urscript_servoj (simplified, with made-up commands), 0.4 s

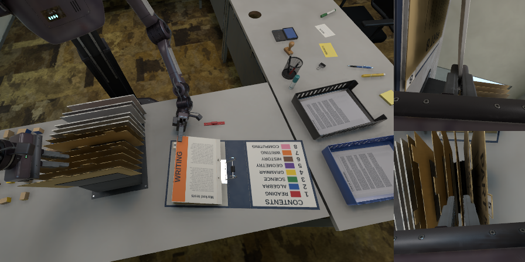R joints 114 30 -126 65 -64 46 62, 615 -205 1109, -3 35 -94, 92 -36 -16, 13. L joints 15 19 -31 47 -10 43 -60, 608 147 819, 81 -58 1, 12 18 98, 4. Torso joints 819. Base. Camera 982 62 1616, -41 20 -89, 52 85 -5
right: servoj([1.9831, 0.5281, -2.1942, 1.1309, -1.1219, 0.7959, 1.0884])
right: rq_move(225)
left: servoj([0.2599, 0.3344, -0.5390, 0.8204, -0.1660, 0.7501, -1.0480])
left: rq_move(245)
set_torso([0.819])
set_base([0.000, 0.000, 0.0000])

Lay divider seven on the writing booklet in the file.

right: servoj([1.9324, 0.5469, -2.1750, 1.1605, -1.0899, 0.7382, 1.1066])
left: servoj([0.2633, 0.3327, -0.5399, 0.8130, -0.1654, 0.7602, -1.0491])
left: rq_move(153)
set_base([0.000, 0.000, -0.0003])
